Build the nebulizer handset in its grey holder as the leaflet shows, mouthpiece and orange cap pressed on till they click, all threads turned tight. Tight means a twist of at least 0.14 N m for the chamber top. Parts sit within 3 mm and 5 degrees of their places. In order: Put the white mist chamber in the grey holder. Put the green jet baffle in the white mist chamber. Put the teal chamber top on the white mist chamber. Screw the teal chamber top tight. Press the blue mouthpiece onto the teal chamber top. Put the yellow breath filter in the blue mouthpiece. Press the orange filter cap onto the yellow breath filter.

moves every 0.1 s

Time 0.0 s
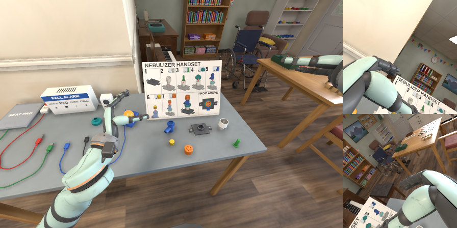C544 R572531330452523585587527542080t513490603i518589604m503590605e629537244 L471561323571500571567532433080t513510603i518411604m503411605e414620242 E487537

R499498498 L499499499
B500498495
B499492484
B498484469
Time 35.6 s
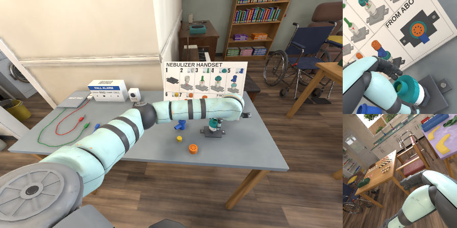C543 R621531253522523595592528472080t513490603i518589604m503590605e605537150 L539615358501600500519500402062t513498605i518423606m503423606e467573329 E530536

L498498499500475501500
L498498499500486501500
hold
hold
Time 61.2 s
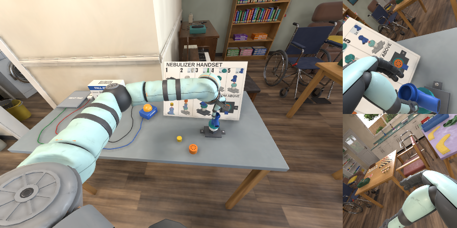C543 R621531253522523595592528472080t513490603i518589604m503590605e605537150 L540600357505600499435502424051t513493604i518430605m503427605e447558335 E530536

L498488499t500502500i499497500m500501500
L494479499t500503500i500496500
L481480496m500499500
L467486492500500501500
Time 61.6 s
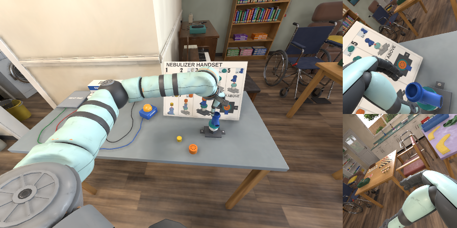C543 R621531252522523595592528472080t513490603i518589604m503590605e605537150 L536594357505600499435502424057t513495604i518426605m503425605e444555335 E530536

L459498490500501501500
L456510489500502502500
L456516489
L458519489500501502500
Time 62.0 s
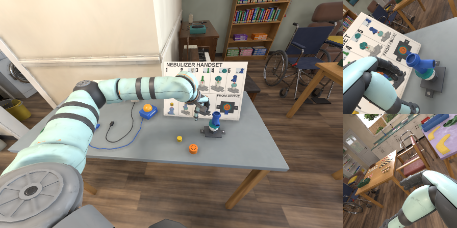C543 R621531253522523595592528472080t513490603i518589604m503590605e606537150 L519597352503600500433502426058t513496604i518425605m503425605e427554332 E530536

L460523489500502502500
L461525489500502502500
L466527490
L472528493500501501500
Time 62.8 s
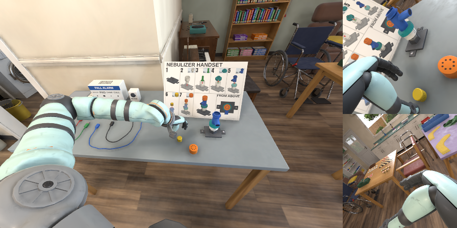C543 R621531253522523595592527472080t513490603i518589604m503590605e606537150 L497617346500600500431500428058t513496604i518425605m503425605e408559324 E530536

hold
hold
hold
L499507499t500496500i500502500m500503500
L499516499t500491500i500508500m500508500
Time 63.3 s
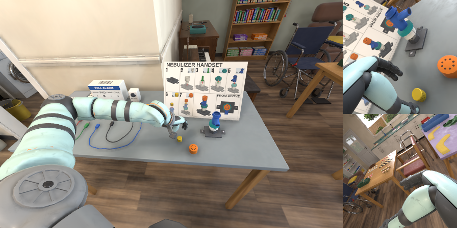C543 R621531253522523595592528472080t513490603i518589604m503590605e606537150 L497618346500600500431500428057t513495604i518425605m503425605e408560324 E530536

L500519499t500487500i500512500m500512500e503509501
L500518500t500488500i500512500m500512500
L499513500t500490500i500512500m500512500
L499507499t500491500i500512500m500512500
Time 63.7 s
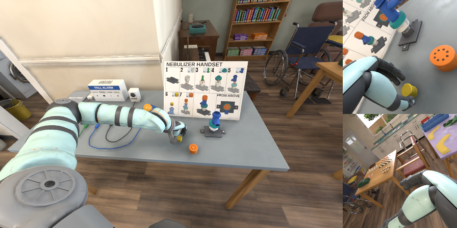C543 R621531253522523595592528472080t513490603i518589604m503590605e606537150 L497626346500600500431500428029t513482604i518439606m503439605e408563324 E530536

L499503499t500492500i500506500m500505500
Lt500497500i500505500m500505500
L500499499t500498499i500504499m500501500
Lt501491497i499508497m500503498
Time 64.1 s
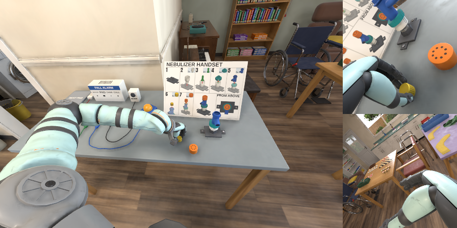C543 R621531253522523595592528472080t513490603i518589604m503590605e606537150 L497627346500600500431500428019t513478605i518446606m503446605e409564324 E530536

Lt501483495i499511496m500505498
Lt502482494i499511496m500505498
Lt502482494i499512496m500506498
hold
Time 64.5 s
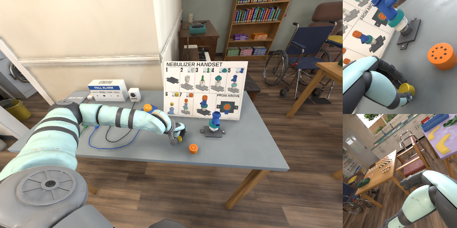C543 R621531253522523595592528472080t513490603i518589604m503590605e606537150 L497627346500600500431500428016t513476604i517447605m503446605e409564324 E530536

hold
L499490500i500513496
L501480500
L507470501
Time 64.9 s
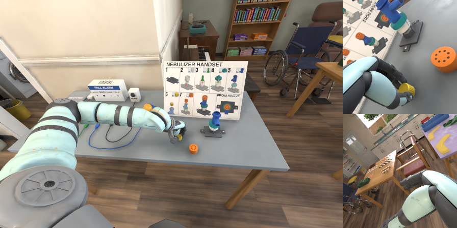C543 R621530253522523595592527472080t513490603i518589604m503590605e606537150 L497623346500600500431500428016t513476604i518447605m503446605e409562324 E530536

L513463503
L522461505
L530462507
L536466508
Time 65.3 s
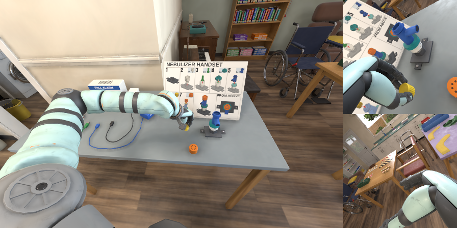C543 R621531253522523595592527472080t513490603i518589604m503590605e606537150 L507607349500600500431500428016t513476604i518447605m503447605e416556329 E530536

L539470508501501500500
L541473509
L542475510
L541478510
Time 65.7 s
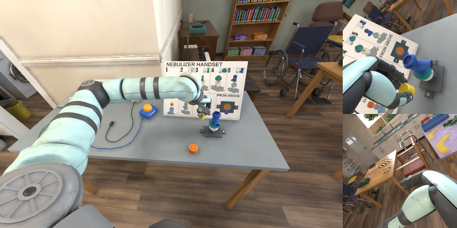C543 R621531253522523595592528472080t513490603i518589604m503590605e606537150 L525596353500600500430500428016t513476604i518447605m503447605e434554334 E530536

L539482509
L530492506
L519502504
L508503502
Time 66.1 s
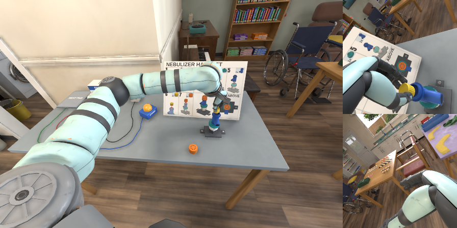C543 R621531252522523595592528472080t513490603i518589604m503590605e605537150 L539592357499600500430500428016t513476604i518447605m503447605e448553335 E530536

hold
hold
hold
L499502500
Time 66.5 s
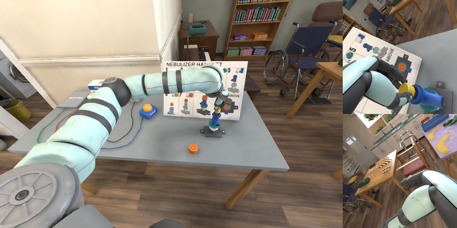C543 R621531252522523595592528472080t513490603i518589604m503590605e606537150 L540593357500600501430501428016t513476604i518447605m503447605e449554335 E530536

L499505500501500499500
L498505500
L498505500
L498506499
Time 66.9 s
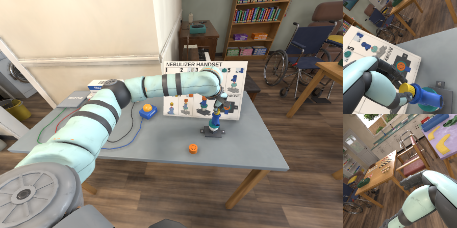C543 R621531252522523595592528472080t513490603i518589604m503590605e605537150 L539595357501600502430502428016t513476604i518447605m503447605e448555335 E530536

L499506499
L499506499
L499507500
hold
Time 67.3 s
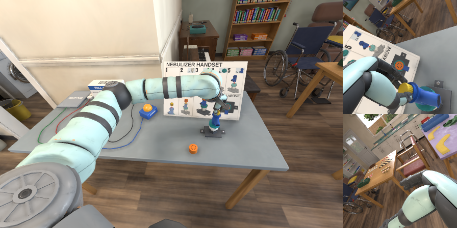C543 R621531253522523595592528472080t513490603i518589604m503590605e606537151 L540597357501600502430502428016t513476604i518447605m503447604e448557335 E530536

L498505500
hold
hold
L499503500t501487497i499510497m501505499
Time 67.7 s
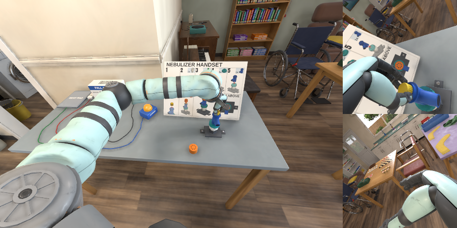C543 R621531253522523595592528472080t513490603i518589604m503590605e606537151 L540597357501600502430502428016t513476604i518447605m503447604e448557335 E530536

L499501499t500496499i500503499m500502500
L498500499t500501500i500499500m500499500
L498500500t500501500
Lt500501500i500498500m500498500
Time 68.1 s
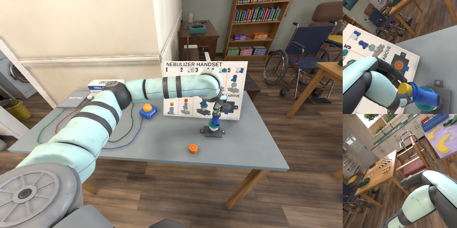C543 R621531253522523595592528472080t513490603i518589604m503590605e606537150 L540597357501600502430502428019t513478604i518446605m503445605e448557335 E530536

Lt500502500i500498500m500497500
Lt500505500i500492500m500494500
Lt500511500i500487500m500489500
Lt500511500i499487500m500488500
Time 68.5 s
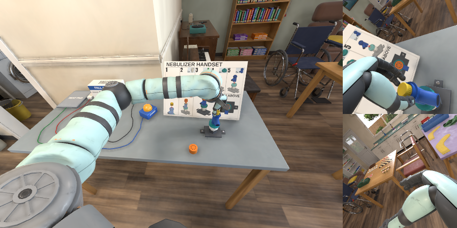C543 R621531252522523595592528472080t513490603i518589604m503590605e605537150 L539598357501600502430502428036t513485604i518436606m503436605e448557335 E530536

hold
L499496499t500501500i500500499m501500500
L498486499t500504500i500497499m501497500
L495476497t500509500i500491500m500491500
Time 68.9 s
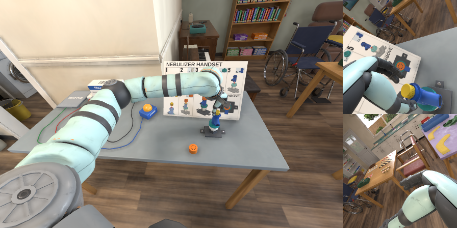C543 R621531252522523595592528472080t513490603i518589604m503590605e605537150 L539594357501600502430502428048t512491604i518430605m504431605e448555335 E530536

L482474490498499498500t500514500i500486500m500486500
L468478482495498496500i500490500
L459488477493498494500
L455501475491498492500
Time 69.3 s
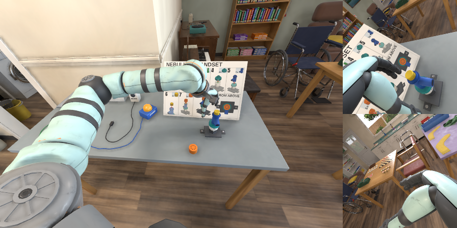C543 R621531252522523595592528472080t513490603i518589604m503590605e605537150 L526587348509599495433502426072t512503604i518418605m504418605e434550334 E530536

L456512475491498491500
L459520477491498492500
L467531479490498492500
L476540482490498492500
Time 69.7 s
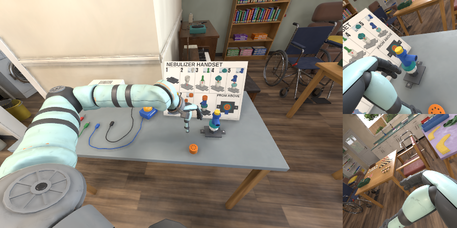C543 R621530253522523595592527472080t513490603i518589604m503590605e606537150 L511598338522596482435501424073t512504604i518418605m504418605e413554327 E530536

L485544487492498492500
L492544491493498493500
L497536494495498495500
L500525495e500515497
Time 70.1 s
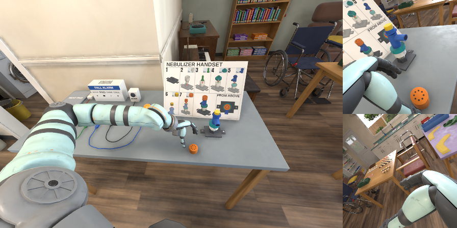C543 R621531253522523595592527472080t513490603i518589604m503590605e606537150 L508616334531591475437500422073t512504604i518418605m504418605e406565322 E530536

L500512497
hold
hold
hold
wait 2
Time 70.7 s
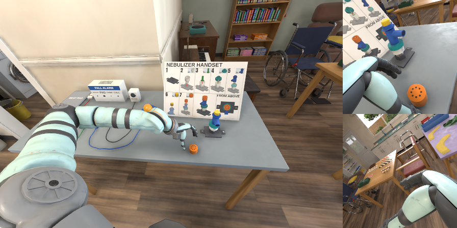C543 R621531253522523595592528472080t513490603i518589604m503590605e606537150 L508618334531592475437500422073t512504604i518418605m504418605e406567322 E530536

L503506498t500493500i500507500m500506500
L505514496t500487500i500512500m500512500
L506517494t500487500i500513500m500512500
L506516494t500487500i500513500m500512500
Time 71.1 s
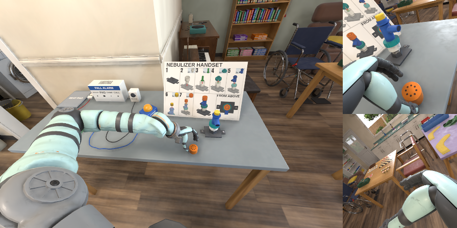C543 R621531253522523595592528472080t513490603i518589604m503590605e606537150 L510622333531592475437500422056t512495604i518427605m504426605e408572322 E530536

L504512496t500488500i500512500m500512500
L502507497t500489500i500512500m500512500
Lt500490500i500505500m500510500
Lt501494499i500504499m500499500
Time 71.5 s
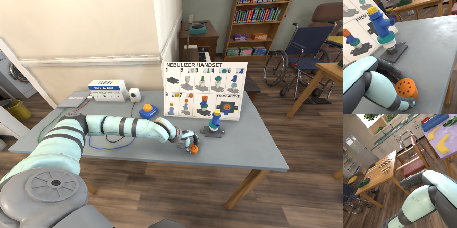C543 R621531253522523595592528472080t513490603i518589604m503590605e606537150 L512627332531591475437500422033t513485605i518439606m504440605e410575322 E530536

Lt501485496i499509497m500501498
Lt502477493i499515495m500504497
Li499515496
Lt501477494i499518496m500508499
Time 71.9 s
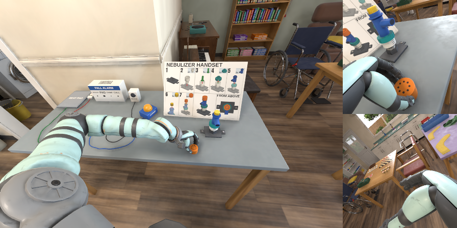C543 R621531253522523595592528472080t513490603i518589604m503590605e606537150 L512628332531592475437500422031t513482604i518439605m503439604e410575322 E530536

hold
Lm501508498
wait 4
L500500499
hold
hold
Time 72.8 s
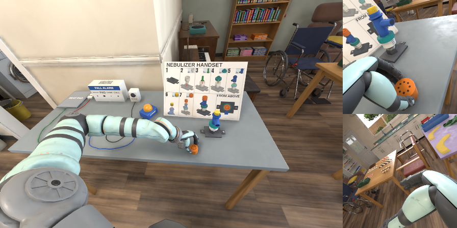C543 R621531253522523595592528472080t513490603i518589604m503590605e606537151 L512628332531592475437500422030t513483604i517440606m504440605e410575322 E530536

L500492500
L500483500
L503472502500496500500
L507463506500492500500
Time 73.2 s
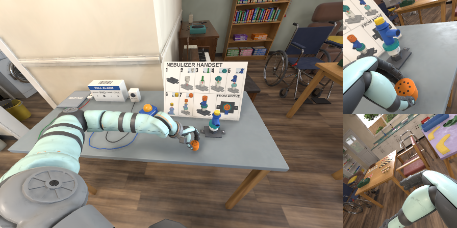C543 R621531253522523595592527472080t513490603i518589604m503590605e606537150 L513619333532592476441500419030t513483604i517440606m504440605e410572323 E530536

L512460511500488500500
L517461516500486500500
L522463520500485499500
L524466522500485499500
